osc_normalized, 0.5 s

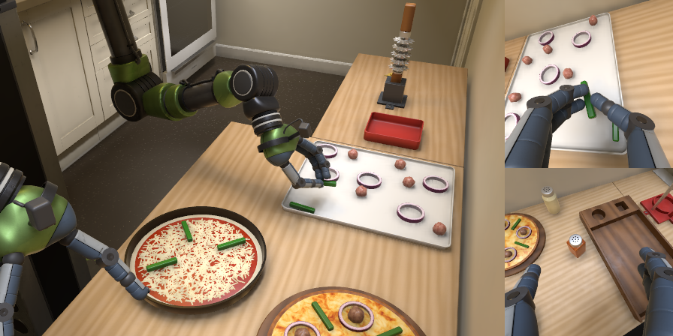R 472 -453 1027, 58 -35 -74, -42 -90 10, 126, tips 0 -75 146, 12 74 147, -12 74 147. L 627 95 872, 72 15 -68, -11 -94 -33, 4, tips 0 11 144, 12 -9 146, -12 -12 146. Base. Camera 741 -688 1439, -26 78 -57, 95 32 0

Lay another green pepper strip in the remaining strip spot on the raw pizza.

[0.000, 0.000, 0.000, 0.000, 0.000, 0.000, -1.00, 0.000, 0.000, 0.000, 0.000, 0.000, 0.000, 0.000, 0.000, 0.000, -0.253, -0.524, 0.003, -0.014, 0.000, -0.591, 0.96, 0.000, 0.000, 0.000, 0.000, 0.000, 0.000, 0.000, 0.000, 0.000, 0.000, 0.000, 0.000]
